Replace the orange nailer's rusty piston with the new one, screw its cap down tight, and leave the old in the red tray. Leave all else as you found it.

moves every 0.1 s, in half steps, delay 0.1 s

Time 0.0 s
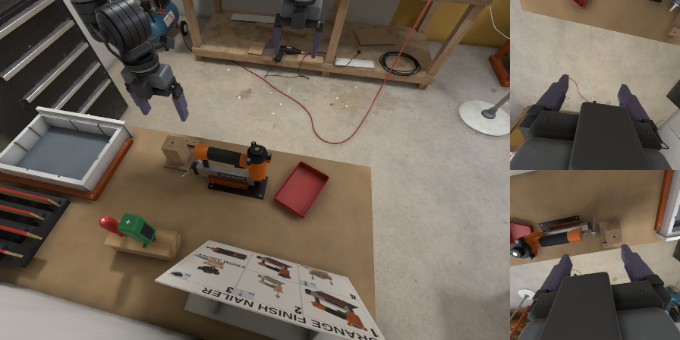C559 R440612361500600500403500523094e409552442 L526603411500600500403500522094e522555500

hold
B502503500
B507510500
B514521500
B521531500
B527539500
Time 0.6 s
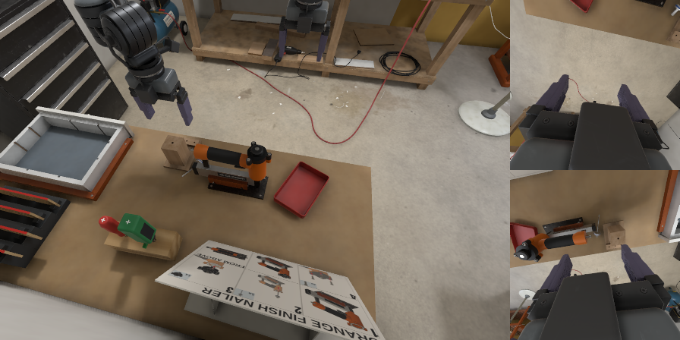C559 R447612354500600500403500523094e416552435 L533603404500600500403500522094e529555493

B532545500
B534549501
B535552501
B536552500
B534549500
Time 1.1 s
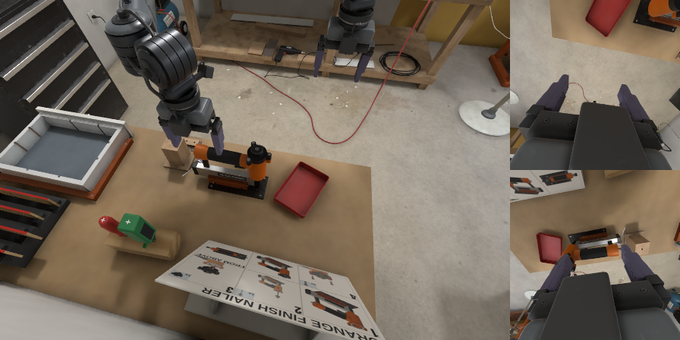C559 R470612329500600500403500522094e438552410 L556603379500600500403500522094e551555468

B531544500
B527538500
B521530500
B514521500
B507511500
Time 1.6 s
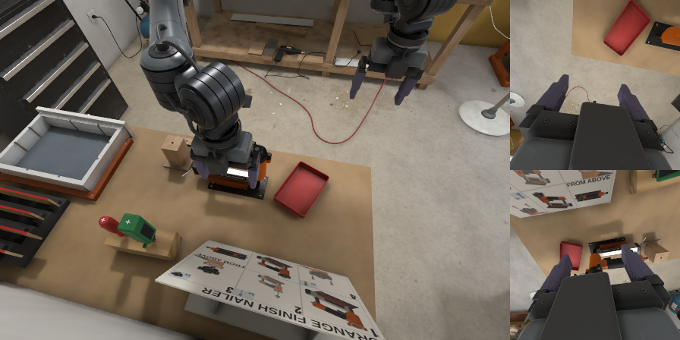C559 R486612311500600500403500522094e454552393 L572603361500600500402500522094e567555451

hold
hold
hold
hold
hold
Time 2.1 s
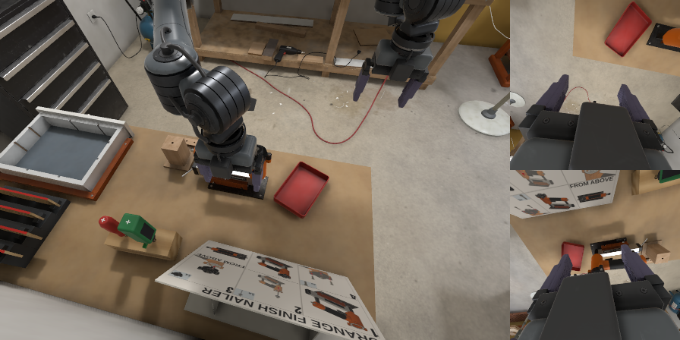C559 R486612311500600500403500522094e455552392 L572603361500600500402500522094e567555450

hold
R501500498
R504494491496496499500
R506486477490492500500
R512478462484486501500
R519470449478478499500
R524462441473472500500
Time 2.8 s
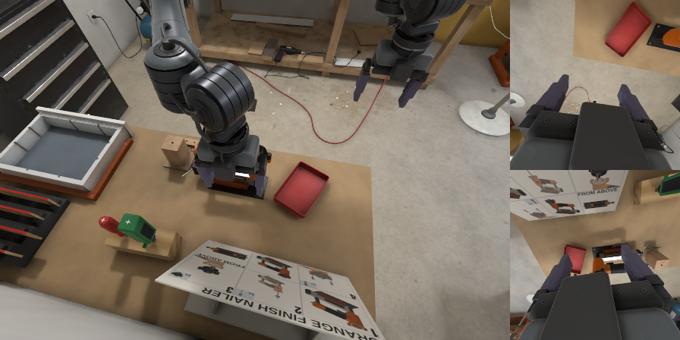C559 R489607303501599488401502511094e452550389 L572603361500600500402500522094e568555450

R531456436469466502500
R537450433467460501500e468468455
R538448436468454504500e461462451
R536450445469448505500e460458452
R536458457471444506500e457454453
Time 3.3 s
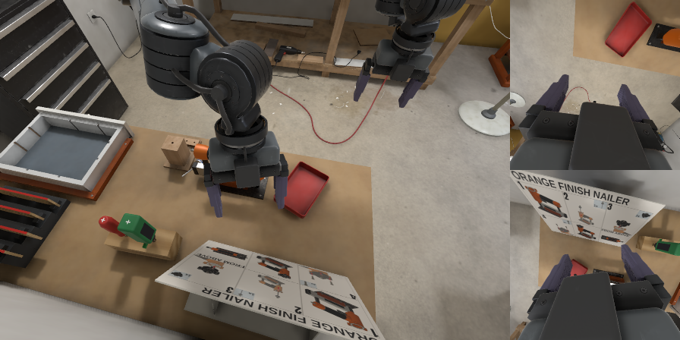C559 R497595287506593463403497476094e443541377 L572603361500600500402500522094e568555450

R527466465476440510500e455448453
R512478476481438513500e453442452
R495490487486440517500e451436455
R472500498493442520500e450432460
R449510506502446521500e451428465
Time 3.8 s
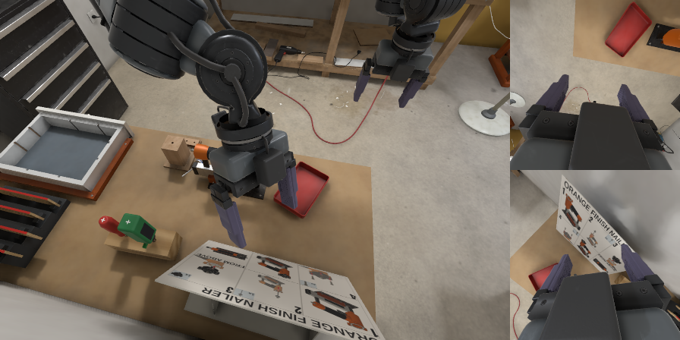C559 R500589280520587454437475426094e430525365 L572603361500600500402500522094e568555450

R423516512507452522500e448424470
R401516516513458524500e451422475
R384512518518464523500e455424480
R371504519521472522500e458426487
R363498523522480521500e460428491
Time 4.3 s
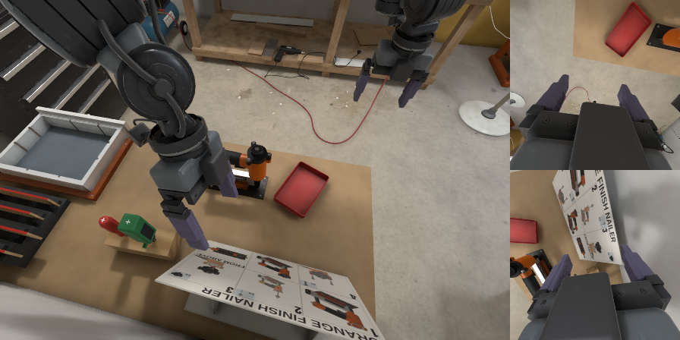C559 R475592284516594471472476407094e417505359 L572603361500600500402500522094e567555450

R364490526522486518500e462432495
R368484527521492515500e466438500
R381478526521496512500e472444502
R397476525519498511500e479454505
R411476525516500509500e480462503
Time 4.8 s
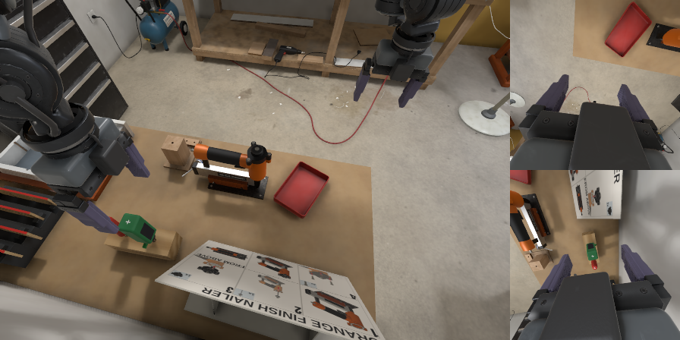C559 R440588292504599491484492402094e407488359 L572603361500600500402500522094e568555450

R430478519513502506500e487470505
R450486516509502504500e492476501
R471490509506502502500e496486502
R488496504e500494503
Re502500501
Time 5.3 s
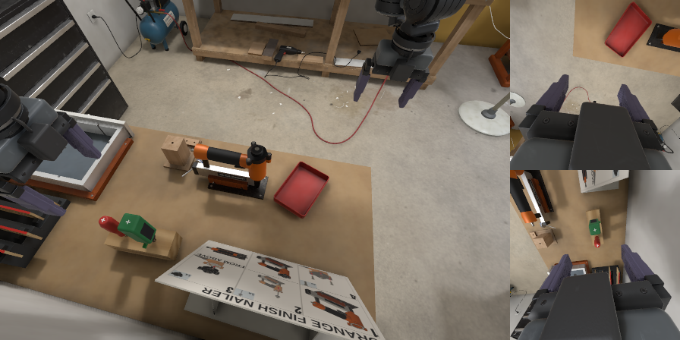C559 R425584297500600500483500402094e404483360 L572603361500600500402500522094e568555450

hold
R500500500
hold
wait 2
L497498493497500500500
L492496480494502501500
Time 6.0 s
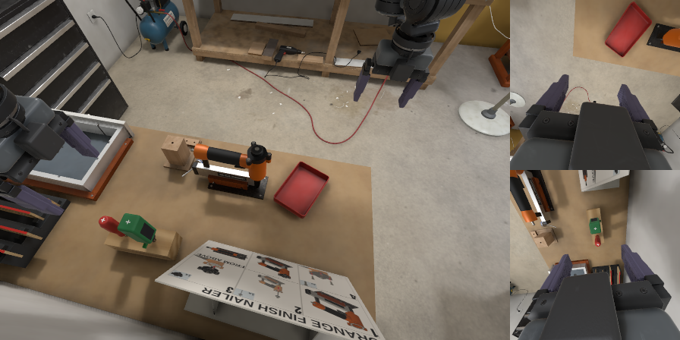C559 R425584296500600500483500402094e405483360 L571603360500600499403500522094e567555450

L483494461490504500500
L475488445484506498500
L466482430480508498500
L458474414474510499500
L446464400467512501500
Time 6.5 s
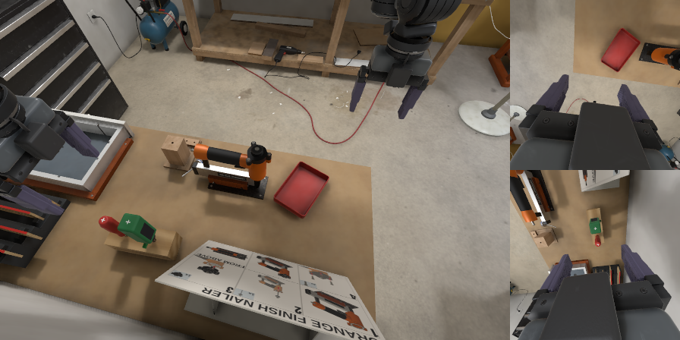C559 R425584296500600500483500402094e405483360 L564599344500598483404505528094e571558442

L435454391463514503500
L423442384459516503500
L409426379455518505500
L397412383451522507500
L382398390449524510500e502514421
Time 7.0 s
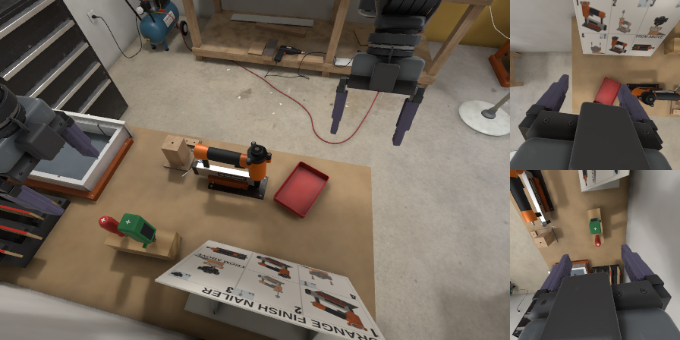C559 R425584296500600500483500402094e405483360 L541581312491584447409515539094e575564422

L374384401446526513500e507508414
L362374417445530515500e510502409
L353372438447534516500e513494406
L348372461450538519500e515486403
L350376487453542518500e520478402
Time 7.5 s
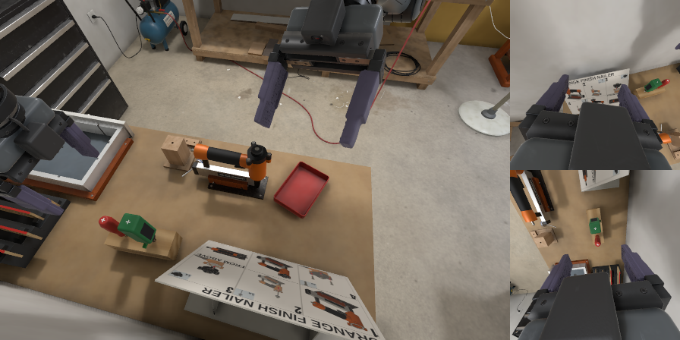C559 R425584296500600500483500402094e405483360 L503547293461547421420526554094e580563395

L354388512456546518500e526470401
L362406532461548517500e529460400
L374426550469552512500e532450403
L389448563474554509500e534442407
L409472573480554503500e537436413
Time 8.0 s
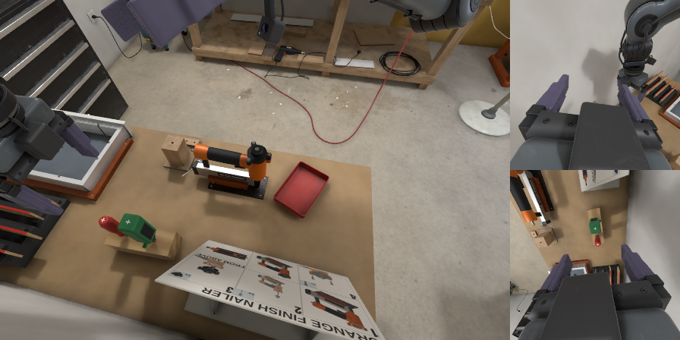C559 R425584296500600500483500402094e405483360 L467524303424515437446538575094e587551368

L430496575487552498500e537430421
L450516570495550494500e536426428
L472534564500548490500e538422436
L493546554505544486500e538420446
L513554544510538483500e537420455
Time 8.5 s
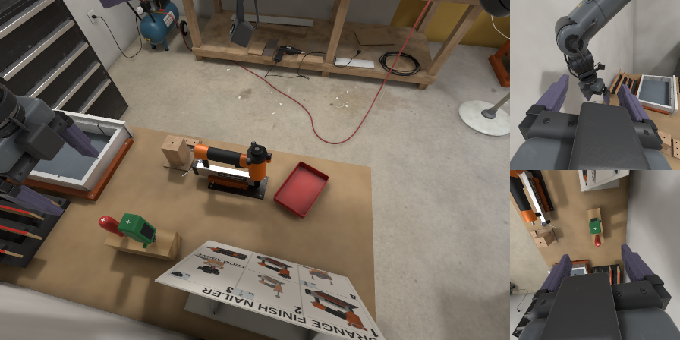C559 R425584296500600500483500402094e405483360 L456531322404520479489543590094e596531349

L529558535515532479500e537422462
L543558526516526477500e534424470
L553552515519522477500e532430479
L559548507521518478500e530434485
L562544502521512478500e529440491
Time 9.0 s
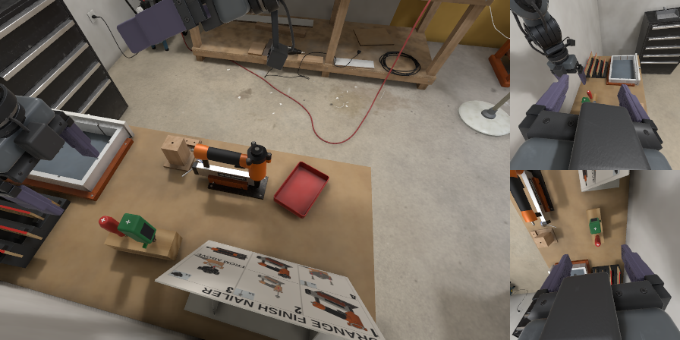C559 R425584296500600500483500402094e405483360 L468544327408539502515529595094e605512342

L564536499521508478500e525446496
L562528499519506479500e523452499
L558524497517504483500e522456501
L551520497515502486500e516466502
L544514497514500488500e515472503
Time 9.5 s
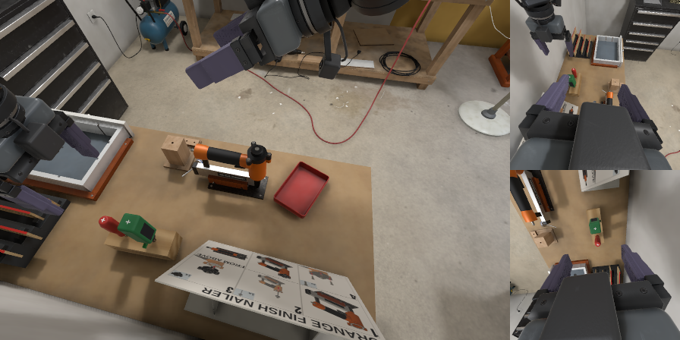C559 R425584296500600500483500402094e405483360 L484552326417553514522509597094e612499342

L536508498511500491500e510478503
L527506497510500493500e509486504
L517504497506500495500e504490501
L508502499e503490500
Le503498502
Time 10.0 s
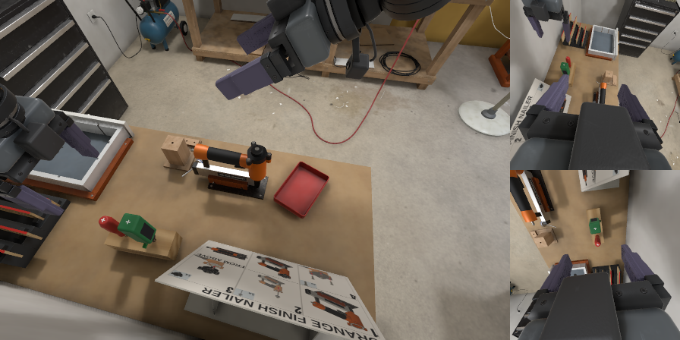C559 R425584296500600500483500402094e405483360 L491554325420557518522500597094e614495343

hold
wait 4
L499500502
hold
hold
hold
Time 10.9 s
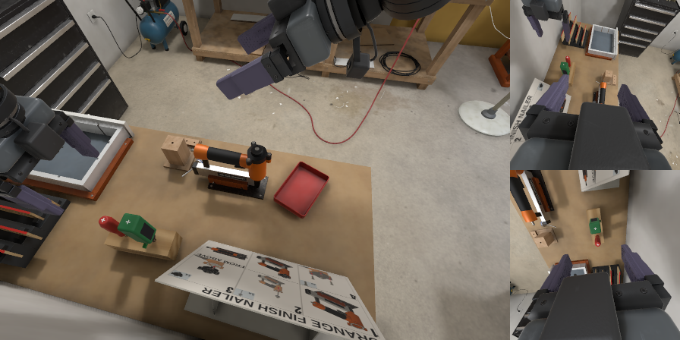C559 R425584296500600500483500402094e405483360 L491554326420557518522500597094e614496343

R500504500 L500506500
R500514500e500514500 L500516500e500514500
R500528500e500528500 L500528500e500528500
R500540500e500538500 L500538500e500538500
R500548500e500544500 L500546500e500544500
R500550500e500548500 L500550500e500546500
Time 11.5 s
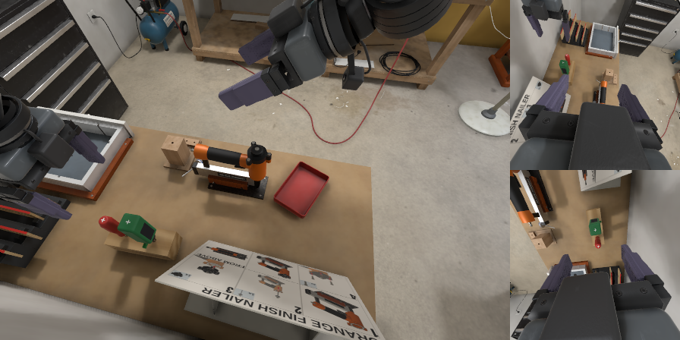C559 R425591296500600500483500402094e405491360 L491561325420557518522500597094e614504343

R500548500e500546500 L500548500e500546500
R501546498e500546500 L500546500e500546500
R500546500e500546500 L500546500e500546500
R500544500e499544502 L500544500e500544500
R500544500e499544502 L500544500e500544500
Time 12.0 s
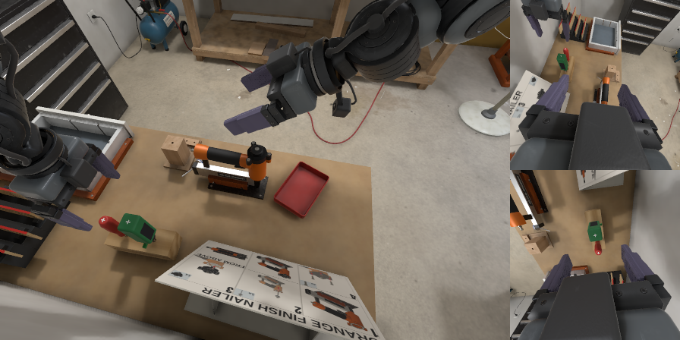C559 R425605296500600500482500402094e405504360 L491575326420557518522500597094e614516343

R500544500e500544500 L500544500e500544500
R502544501e500544500 L500544500e500544500
R500542500e499542502 L500542500e500544500
R500542500e499542502 L500542500e500544500
R500540500e499542502 L500540500e500542500
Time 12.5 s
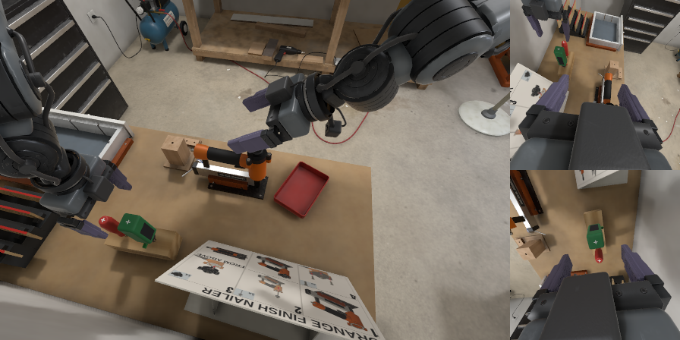C559 R425617296500600500483500402094e405516360 L491587326420557518522500597094e614529343

R500534500e497538500 L500534500e500538500
R500524500e497528500 L500524500e502530501
hold
hold
hold
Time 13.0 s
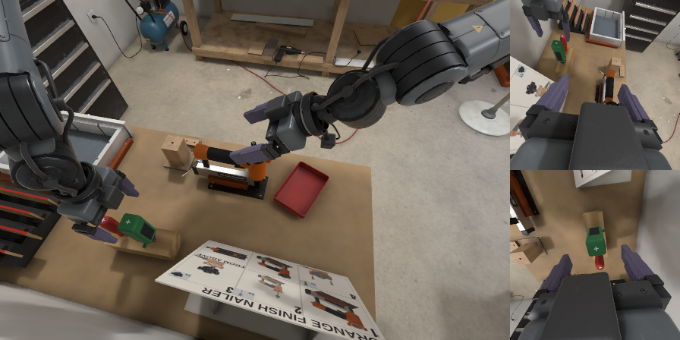C559 R425623296500600500483500402094e405522360 L491593326420557518522500597094e614535343

R500504500 L500504500
hold
L502502501
L514510508
R500502500 L533522516
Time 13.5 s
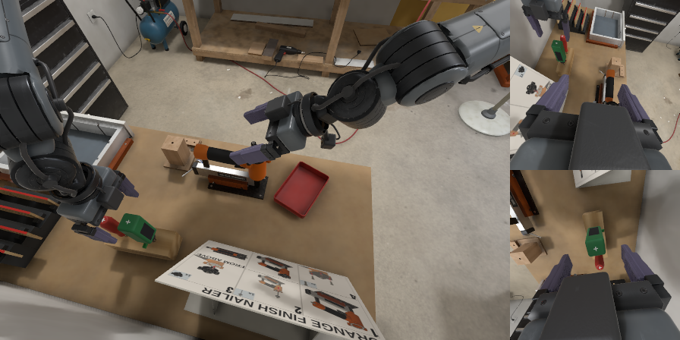C559 R425623296500600500483500402094e405522360 L492594326420557518522500597094e615535344

L550536526
L563546532
L569552537
L573552539
L572550536
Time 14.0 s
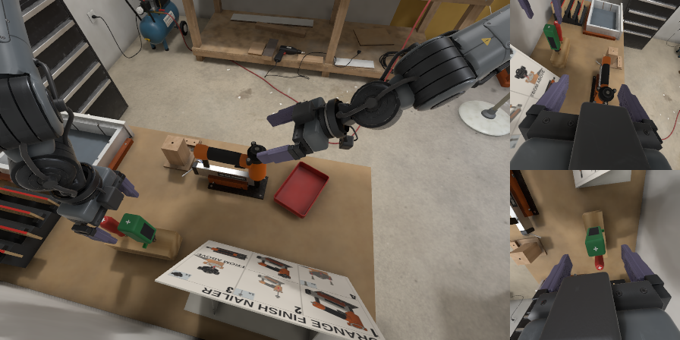C559 R425623296500600500483500402094e405522360 L507605334420557518522500597094e627536356

L569550534
L555540529
L541530522
L522516511
hold
